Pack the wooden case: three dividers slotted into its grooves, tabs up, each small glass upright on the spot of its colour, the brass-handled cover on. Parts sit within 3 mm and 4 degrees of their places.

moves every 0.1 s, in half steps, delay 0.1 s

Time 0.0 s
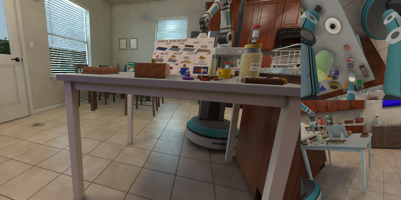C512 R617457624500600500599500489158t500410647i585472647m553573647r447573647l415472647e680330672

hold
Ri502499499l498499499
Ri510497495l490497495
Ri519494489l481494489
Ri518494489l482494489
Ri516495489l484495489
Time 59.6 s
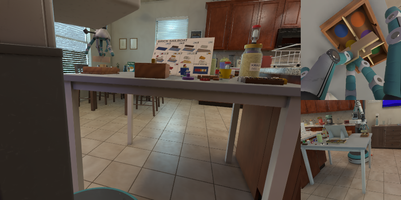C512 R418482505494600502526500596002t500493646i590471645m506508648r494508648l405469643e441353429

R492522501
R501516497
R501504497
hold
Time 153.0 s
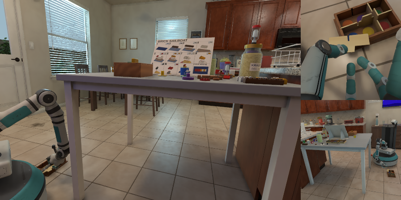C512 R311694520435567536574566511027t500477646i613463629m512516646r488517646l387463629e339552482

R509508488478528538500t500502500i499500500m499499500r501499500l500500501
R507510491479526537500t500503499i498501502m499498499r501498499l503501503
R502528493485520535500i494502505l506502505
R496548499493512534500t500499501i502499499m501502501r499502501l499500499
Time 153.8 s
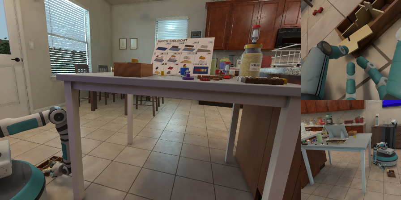C512 R310708519418536545532593482025t500479646i612463630m512516646r488516646l390464632e354585483

R498510501
Rl496499496
R500498500
hold
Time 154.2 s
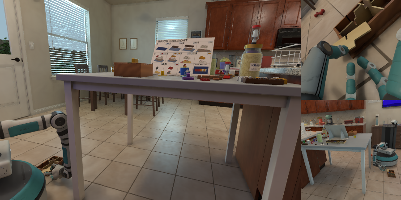C512 R310710519418534545530594483025t500479646i613463629m512517647r488517646l390464632e354587483

R498498501
R491502503l498499498
R484504508
R477504513500502500500l496499496
R473504514l497499497
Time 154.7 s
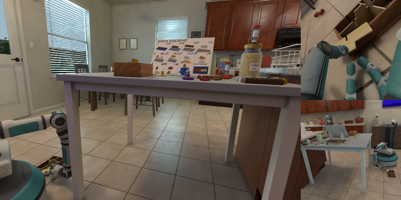C512 R308711520418534545530594483025t500479646i613463629m512517647r488517646l389464631e353588485

R475502513
R479500512
hold
R496498501
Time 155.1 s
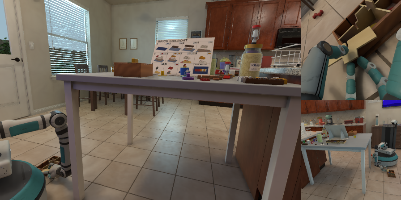C512 R303711523418535546530594483025t500479646i613463629m512517647r488517646l389464631e349588488

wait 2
Rt500503500m498497500r502497500l498499498
Rt500504500m497496500r503496500
Rt500504500m497496500r503496500
Rt500504500m497495500r503496500
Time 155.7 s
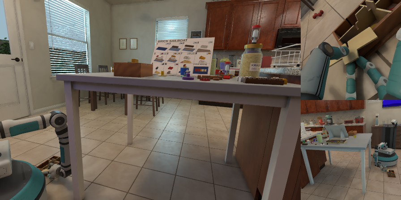C512 R302711523418535546530594483020t500482646i613463629m510514647r490514647l388464630e349588489

Rt500504500m497495500r503496500
Rt500504500m497495500r503496500
Rt500504500m496495499r503495499
Rt500505500m496495499r503495499
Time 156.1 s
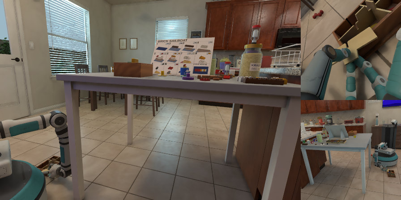C512 R302711523418535546530594483009t500486646i613463629m507510647r493510647l387463629e349588489

Rt500505500m495494501r504495500
Rt500503500r505495502
Rt500505497m495495496r506494498
Rt500516489i496501504m489487487r510488488l502501502
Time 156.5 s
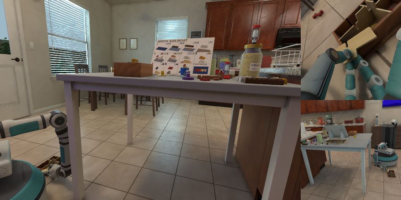C512 R302711523418535546530594483004t500489647i613463629m506507650r493507650l387463629e349588489

Rt500525481i494502505m484480479r516481479l505502505
Rt500527479i494502505m483478478r517480477l508502507
Ri494502505m483478479r517479479l508502506
Rt500525482i494502505l507502506
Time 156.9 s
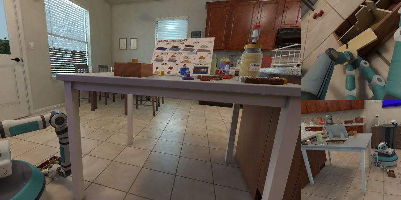C512 R302711523418534546530594483000t500493645i607465634m505506647r494506647l393465634e349588489

Rt500524482i494502505l505502504
Ri494502504m483477479l506502504
Ri495502504l504501503
hold
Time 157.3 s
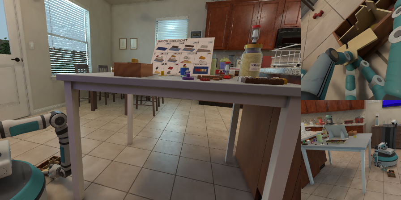C512 R302711523418534546530594483000t500493645i600467640m505506647r494506647l400468640e349588489

Ri496502502l502501501
R500490500i500501500l499500500
R500476500
R505460496i504498497l502501501
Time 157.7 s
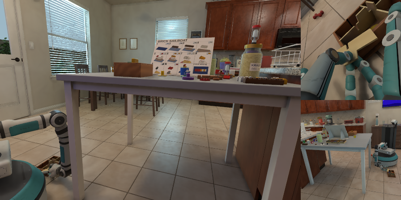C512 R302710523418534546530594483000t500493645i595470643m505506647r494506647l402468641e349588489

R511450494
R514448493499500498500
R514452491495500493500m483477478r517479480l503501502
R511462494490500484500
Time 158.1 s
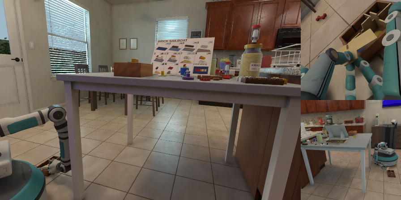C512 R305700522419536546531593482000t500493645i595469643m505506647r494506647l404469642e349578486

R506474498487498475500
R502482499485498471500
R500484500483500470500
R500484500482500468500
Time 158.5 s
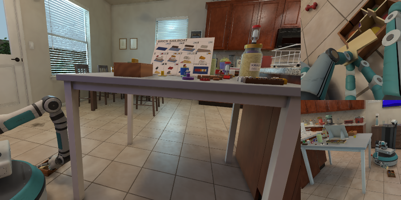C512 R306696521427555541548584473000t500493645i595469643m505506647r494506647l406470644e344562485

R500482500482500468500
R500484500482500468500
R498486501482500468500
R498486501483500470500
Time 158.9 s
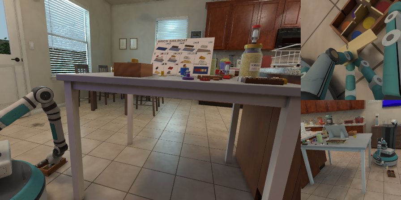C512 R307693521443576532566565463000t500493645i595469643m505506647r494506647l406470644e332547484

R499484498483500470500
R499484498482500468500
R498484501482500468500
R498486501483498470500
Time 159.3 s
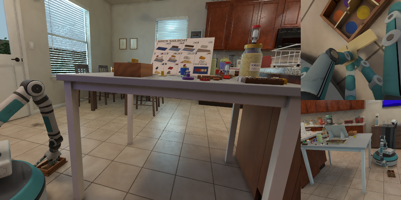C512 R307691520463590521579543455000t500493645i595469643m505506647r494506647l406470644e319537483

R498488501484498472500
R498488501486500473500
R500488500487502477500
R500490500488502479500
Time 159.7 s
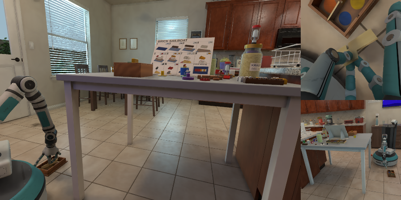C512 R307688520482598510586520452000t500493645i595469643m505506647r494506647l406470644e308532482

R498492501489500481500
R498492501489500483500m482477478r517480481l499500499
R500492500491500482500
hold
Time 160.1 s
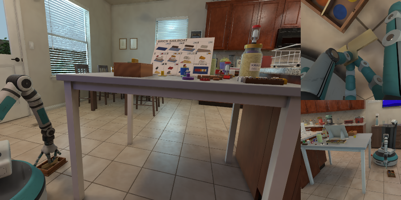C512 R308687520496600502587504451000t500493645i595469643m505506647r494506647l406470643e302530482

R502496499499500496500m482477477l502500501
R501498497
hold
hold
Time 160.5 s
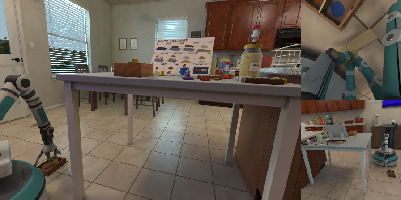C512 R308687520500600501587500451000t500493645i595469643m505506647r494506647l407470644e300530482

hold
B497497500
B488489500
B475479500
B465471500
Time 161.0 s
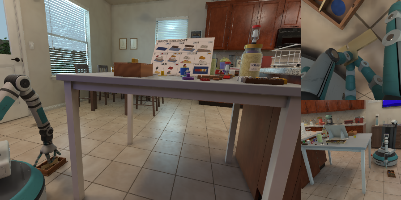C512 R308687518500600500587500451000t500493645i595469643m505506647r494506647l408470644e300530479

B462467500
B465469500
B472476500
B483486500
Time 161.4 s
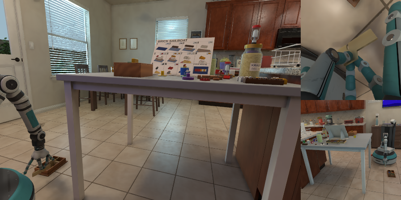C512 R305686497500600501587500451000t500493645i595469643m505506647r494506647l408470644e298530459

hold
hold
hold
hold
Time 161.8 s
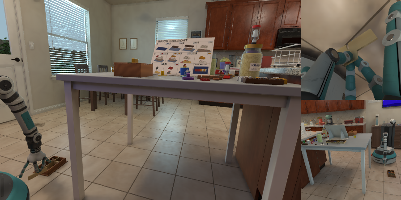C512 R305687492500600501587500451000t500493645i596469643m505506647r494506647l408470644e297530453

hold
R496500508500492500500
R492500520500480500500
R485502535502462499500
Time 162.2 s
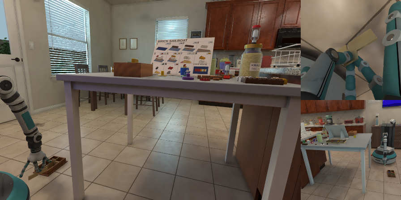C512 R304687492500600500588500453000t500493645i596469643m505506647r494506647l408470644e297530454

R480504550504448499500
R476506558505440496500
R475508560508436493500t499524482m481476476
R476508562508436493500
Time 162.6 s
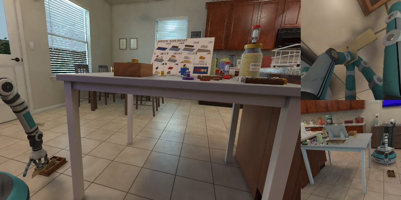C512 R300688502501600502599499488000t500493645i596469643m505506647r494506647l408470644e294533458

R475506560507436491500
R475506560509436490500
R475506560510436488500
R475506560508438487500
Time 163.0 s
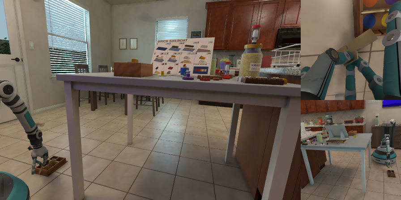C512 R295690516505599510593492536000t500493645i596469643m505506647r494506647l408470644e289538462

R475506560507438485500
R477506559505438485500
R475504560505438485500
R477502559503440484500t499524482r517481482
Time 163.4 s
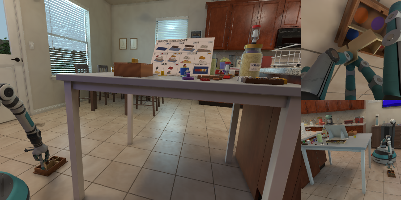C512 R290692530509598518565481574000t500493645i596469643m505506647r494506647l408470644e284543467

R477500555503444484500
R483504542502456487500
R489512527499472492500
R495518515499486498500
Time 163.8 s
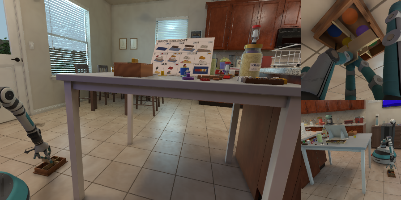C512 R285694542512597523525474593000t500493645i596469643m505506647r494506647l408470644e281549471

R498522505502496499500
R500514500
hold
hold
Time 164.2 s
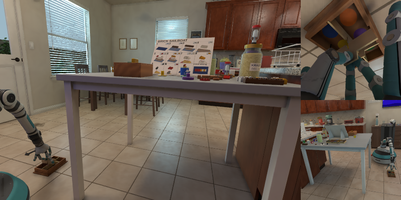C512 R284698543512596524521474594000t500493645i596469643m505506647r494506647l408470644e280552472

R501498497
R503500497498500501500
R503504497
R502506499t499524482
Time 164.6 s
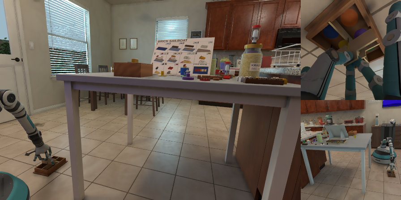C512 R285698543512597523521475594000t500493645i596469643m505506647r494506647l408470644e281552473

R500508500t499524482
R500512500t499524482
R497510499t499524482m481476475
R496504499501500502500t499524482
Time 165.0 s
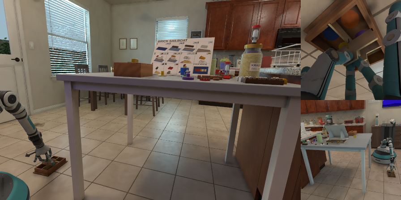C512 R285701543512597523521475594000t500493645i596469643m505506647r494506647l408470644e281554474

R498502501502500506500t499524482
R504504499503500509500t499524482
R506506498503500508500t499524482
R504506501501500504500t499524482
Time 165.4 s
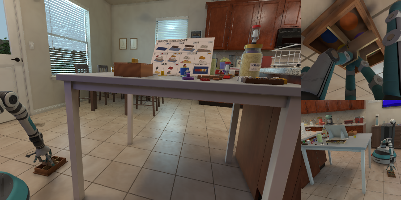C512 R285702543507597524522475594000t500493645i596468643m505506647r494506647l408470644e282554474

R502502499501500502500t499524482
Rt499524482
R500498500t498524482
Rt498524482r517482482
Rt498524482
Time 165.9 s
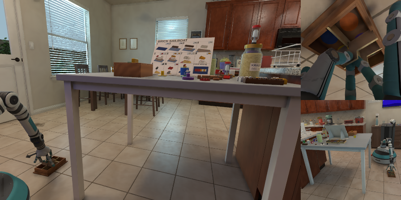C512 R285703543506597525523475594000t500493645i596468642m505506647r494506647l408470644e283555474

R500506500t498524482
R500516500498500501500t498524482
R500522500t498524482
R502520499t499518487i503499498m485481482r513486487
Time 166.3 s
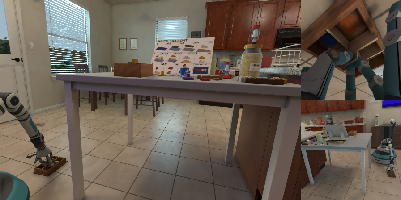C512 R285706543506597524523476594000t500493645i596468642m505506647r494506647l408470644e283557475

R500516500500500500500t500507496i501500499m494493495r505495496
R500510500t500499500i501500500m500501500r500501500
R500504500
Rt500499500i501499499m501500500r499500500
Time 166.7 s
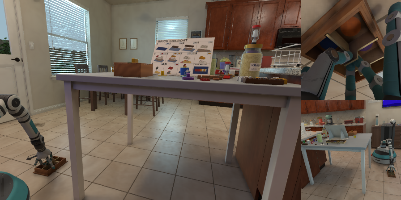C512 R285709543506597523523476594002t500492645i596469643m506507647r494507647l408470644e283560477

Rt500499500m501501500r499501500
Rt500496501i502499499m502503500r498503500l497499499
Rt500490501i507498495m506508499r495508499l491497495
Rt500485502i511497492m508510499r493510499l487496491
Rt500484503i512497491m507511499r494510499l489497492
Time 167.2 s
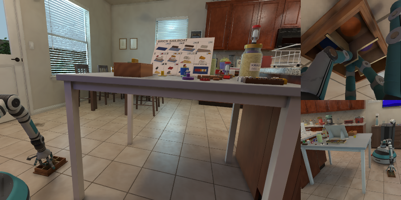C512 R285709543506597523523476594006t500490644i598468641m507509647r492509647l404469643e283560477

Rt500485504i509497493m503505500
Rt500486505i507498494m500500501r500501501l493498494
R501498497498500501500t500487505m498498501r502498501l495498496
R501488497t500488505i503499497
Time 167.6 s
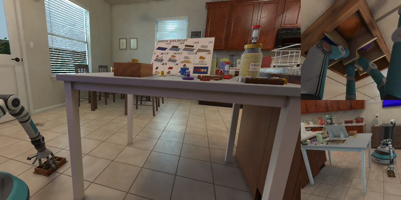C512 R285708543506597524523476594026t500481643i610464632m513518646r487518646l395466637e283560477

R501478497500502500500t500481504m503505500r497504500l496499497
R499470498501510502500t500480502m506508500r494508500l496499496
R501468502500524506500t500490499i502499498m508511500r492511500l496499496
R501474504498540511500m508511500r492511500
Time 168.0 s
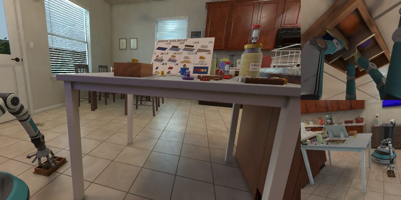C512 R285704543505597522528477593046t500459648i611464631m515521647r485521646l392465634e283556475

R503482503494554513500t500502498m506508500r494508500
R505482507492562513500t500503499i501500499
R505482507490562514500
R505484507490562512500t500502500
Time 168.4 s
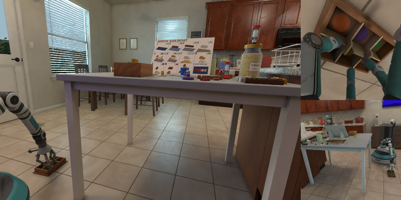C512 R286700544504598517561484578060t500460646i613463629m522530647r478530646l392465634e284555474

R505488509489564510500
R507490512490564508500i502499498
R507494512490564508500
R507496514492564507500
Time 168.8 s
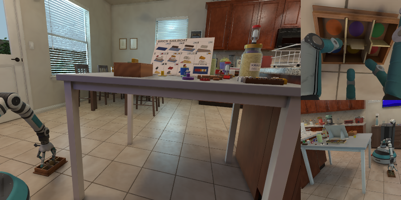C512 R287698545502600507591495541060t500462646i611464631m522531647r478531646l392465634e285557475

R507498514493562505500i501500499
R509500514494558502500
R509500512496552501500
R505500507498538501500
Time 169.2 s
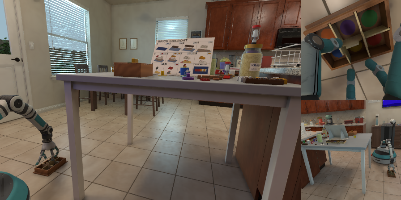C512 R288698548500600501600500495060t500462646i612463630m522531647r478531646l392465634e287561477

R502498506500522500500
hold
hold
Rt500499500m501501500r499501500
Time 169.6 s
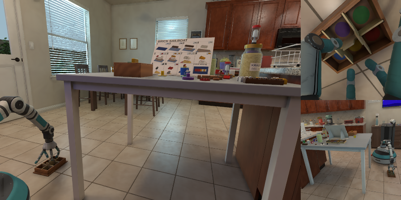C512 R289698550500600500597500476060t500462646i611464631m522531647r478531646l392465634e287563478

Rt500495500m503504500r497504500
Rt500492500m505507500r495507500
Rt500490500m506508500r494509500
Rt500489500m507509500r493509500
Rt500489500m507510500r493509500
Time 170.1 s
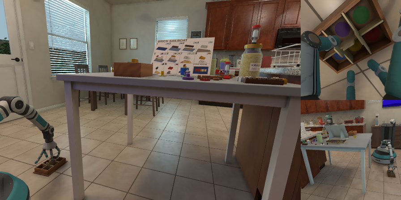C512 R289698550500600500597500476074t500455646i611464631m526536647r474536647l392465634e287563478

Rt500489500m507510500r493510500
Rt500489500m507510500r493510500
Rt500488500m507510500r493510500
Rt500488500m507510500r493510500
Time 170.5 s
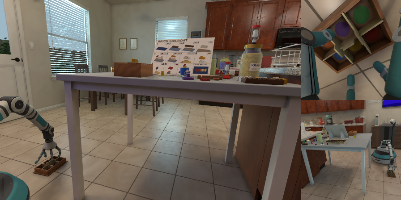C512 R289698550500600500597500477101t500441646i611464631m534547647r466547647l392465634e287563478

Rt500488500m507510500r493510500
Rt500489500m507510500r493510500
Rt500488500m507510500r493510500
Rt500487500m507509500r493509500
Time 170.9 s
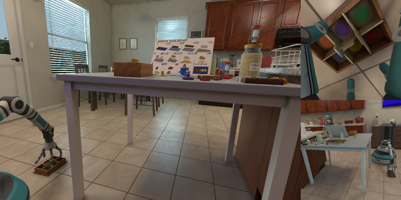C512 R289698550500600500597500477130t500426647i611464631m543559647r457559647l392465634e287563478

Rt500491500m507509499r493509499
Rt500494501m506508500r494508500
Rt500495500m504505500
hold
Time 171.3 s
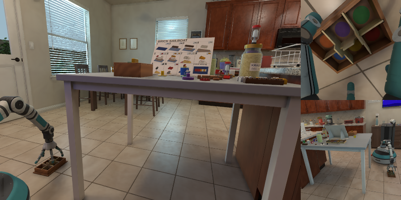C512 R289698550500600500597500477158t500414647i611464631m551571647r449571646l392465634e287563478

hold
R500510500
R500524500
R499540498
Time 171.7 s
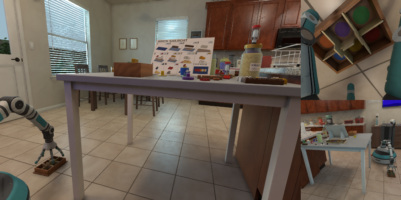C512 R289699550500600500597500477158t500410647i611464631m553573647r447573647l392465634e287564478

R500550500
R499548498
R500534500
R500524500
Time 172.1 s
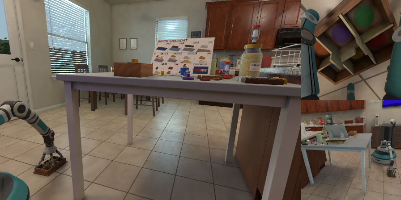C512 R289710550500600500597500477158t500410647i611464631m553573647r447573647l392465634e287572481

R500522500
R500518500
R500516500
hold
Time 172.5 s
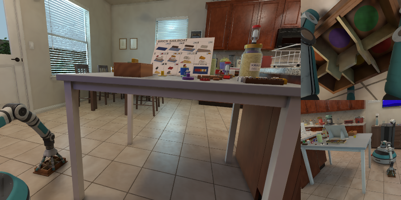C512 R289715549500600500597500477158t500410647i611464631m553573647r447573647l392465634e287576482

R500502500
Rl496498497
Rt500503500m498497500r502497500l496498496
Rt500505500m497496500r503496500
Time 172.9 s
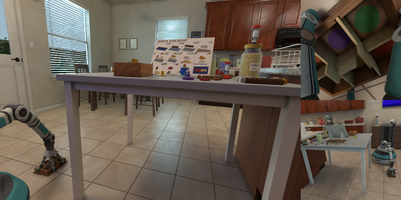C512 R289716550500600500597500477158t500410647i611464631m553573647r447573647l390465632e287577482

Rt500505500
Rt500504500m498497499r502497499
Rt500503500m498497500r502497500
Rt500503500m498497500r502497500
Rt500502500m497496500r503497500
Rt500498500m500501500r503497500
